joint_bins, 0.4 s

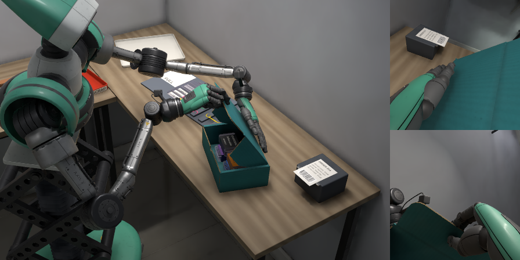R joints 41 27 -55 125 -37 -57 65, 540 19 258, 85 21 -48, 47 12 88, 0, tips 15 40 124, 23 55 125, 7 54 126, -10 40 64, -21 39 58. L joints 65 23 -46 59 95 -75 8, 584 45 102, -55 -56 -62, -82 52 24, 29, tips 55 -104 74, 27 -143 97, 5 -153 102, -18 -144 98, -40 -123 85. Torso joints 223. Base. Camera 476 -1253 1120, -1 80 -61, 100 2 0

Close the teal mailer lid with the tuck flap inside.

121 129 126 126 106 135 142 0 128 130 127 128 127 128 128 127 127 128 128 126 129 128 126 126 130 128 132 128 129 129 77 128 128 128 128 128 128 128 128 128 128 128 128 128 128 128 128 128 128 128
